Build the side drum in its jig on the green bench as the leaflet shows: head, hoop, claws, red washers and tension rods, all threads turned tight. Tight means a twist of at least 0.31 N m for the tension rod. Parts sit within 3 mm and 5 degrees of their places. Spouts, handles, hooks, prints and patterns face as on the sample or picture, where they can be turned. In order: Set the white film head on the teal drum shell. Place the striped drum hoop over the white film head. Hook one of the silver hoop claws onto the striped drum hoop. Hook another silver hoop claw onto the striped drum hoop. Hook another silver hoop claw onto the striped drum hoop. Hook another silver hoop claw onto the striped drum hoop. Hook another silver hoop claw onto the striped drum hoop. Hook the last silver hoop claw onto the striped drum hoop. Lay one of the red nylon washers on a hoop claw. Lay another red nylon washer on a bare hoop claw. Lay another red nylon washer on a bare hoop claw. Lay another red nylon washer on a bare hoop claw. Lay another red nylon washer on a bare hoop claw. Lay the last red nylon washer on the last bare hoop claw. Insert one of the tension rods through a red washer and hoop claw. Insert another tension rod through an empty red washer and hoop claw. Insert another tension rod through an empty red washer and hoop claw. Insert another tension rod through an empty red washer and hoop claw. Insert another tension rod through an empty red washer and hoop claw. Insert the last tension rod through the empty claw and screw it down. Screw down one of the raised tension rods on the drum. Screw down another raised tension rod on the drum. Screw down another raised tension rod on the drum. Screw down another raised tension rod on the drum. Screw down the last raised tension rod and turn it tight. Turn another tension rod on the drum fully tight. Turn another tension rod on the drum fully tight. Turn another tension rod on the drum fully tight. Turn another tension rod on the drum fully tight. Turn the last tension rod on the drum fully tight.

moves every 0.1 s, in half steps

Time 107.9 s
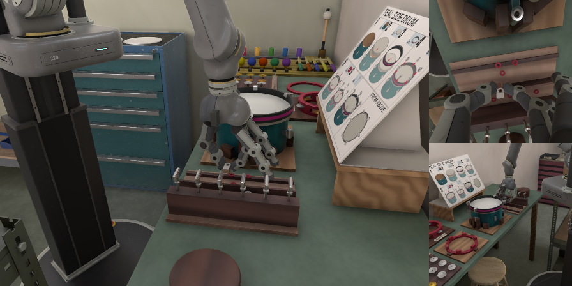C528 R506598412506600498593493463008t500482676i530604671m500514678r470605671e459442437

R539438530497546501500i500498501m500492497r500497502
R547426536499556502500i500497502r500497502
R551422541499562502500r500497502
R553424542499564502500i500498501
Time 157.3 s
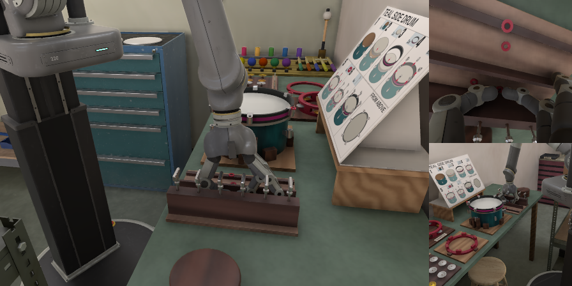C528 R509610394508598482600493506006t500483658i530604672m500513660r470604672e468455433

R500468500t500502499i500497501m500496498r500499500
R499480502i500502498m500497498r500502498
R502490501i500506496r500505496
R500496500i500507496r500505497
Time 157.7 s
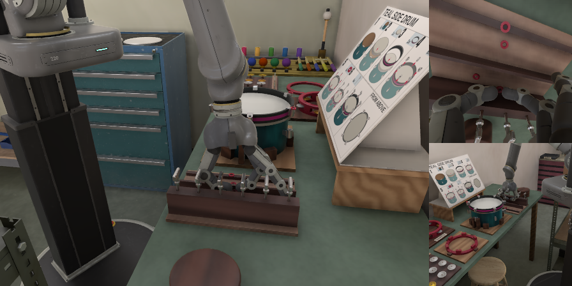C528 R509606394508598482600493506007t500483658i530605671m500513660r470607670e466451434

Ri500505497r500504498
hold
R500500500
R501494507
R504484515
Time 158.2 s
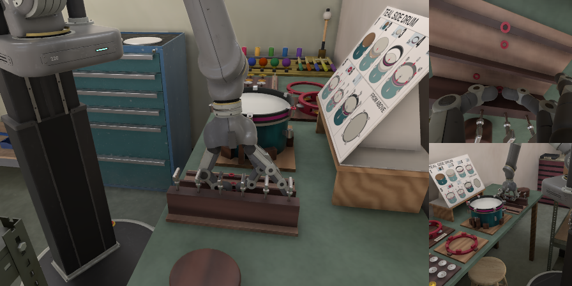C528 R509606395508598482600493506007t500483658i530609668m500513660r470610669e465451434

R507468530497500501500
R509452545
R513440560
R514430567497500501500
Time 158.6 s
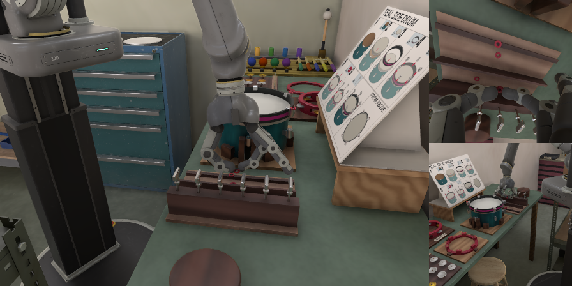C528 R511596404508598481600493506007t500483658i530609668m500513660r470610669e463443444

R516424572
R518422578497500501500
R517424575497500501500t500503498i500499501m500496498r500499500
R517432575497500501500i500497502r500498501
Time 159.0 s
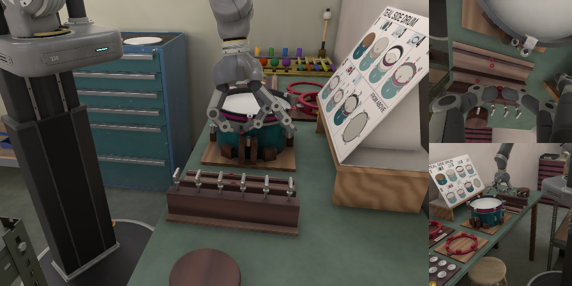C528 R515578421508597478600493506007t500483658i530609668m500513660r470609669e455432459

R517444579496500503500t500504498i500495503m500495498r500496502
R519456588i500494503r500494503
R521472593497500501500i500495503r500494503
R521486597497500501500t500503499m500495498
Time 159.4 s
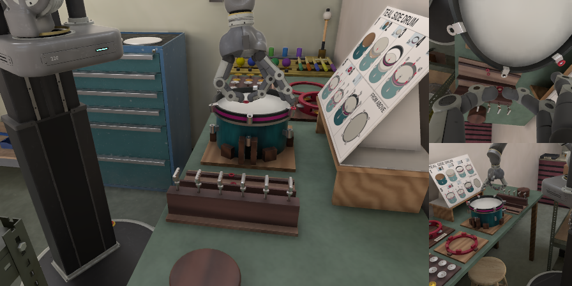C528 R519569437507597477600494506006t500483658i530604671m500513661r470604671e449428471

R524492601496500503500t500503498
R523498603495500502500i500499501m500494497r500499501
R523500603i500499501r500498501
R522500604497500501500i500498501e504520560
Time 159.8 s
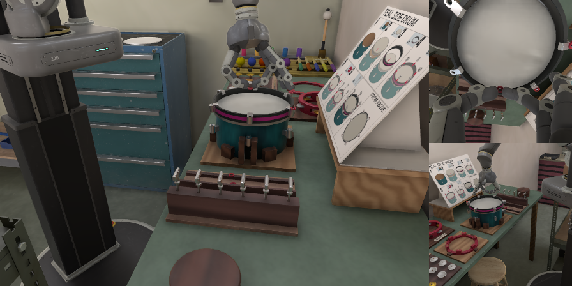C528 R524567463507596473600495506006t500483658i530602673m500513661r470602673e450431483

R522504604497500501500i500499500m500495497
R524506605r500501500
R523510603497500501500r500501500
R520512595496500500500
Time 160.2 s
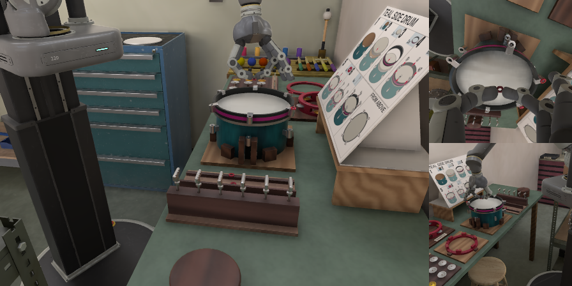C528 R529569486505596471600496506006t500483658i530600673m500513661r470601673e452437496

R518512582i500501500
R514512567
R510508543500498500500t500502499i500503498m500496498r500503498
R506504525i500505497r500506497
